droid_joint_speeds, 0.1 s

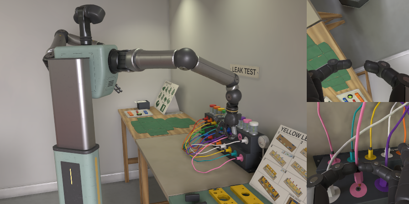R joints 80 113 -107 78 -61 19 21, 178 -740 143, 13 11 -98, 79 59 17, 0, tips 0 -11 128, 23 78 145, 0 8 130, -23 78 145. L joints 122 30 -114 123 -69 19 96, 433 119 318, 0 0 -100, -10 100 0, 20, tips 0 20 129, 23 -103 129, 0 -18 131, -23 -102 129. Torso joints 841. Base. Camera -1258 -884 628, 91 35 -20, 35 -94 -4

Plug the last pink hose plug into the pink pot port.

[0.00, -0.04, -0.03, -0.05, 0.03, 0.03, -0.01, 1.00, 0.000, 0.000, 0.000, 0.000, 0.000, 0.000, 0.000, 0.000, 0.000, 0.000, 0.000, 0.000, 0.00, -0.01, 0.00, -0.01, 0.00, 0.00, 0.00, 0.84, 0.000, 0.000, 0.000, 0.000, 0.000, 0.000, 0.000, 0.000, 0.000, 0.000, 0.000, 0.000, 0.000, 0.000, 0.000, 0.00]
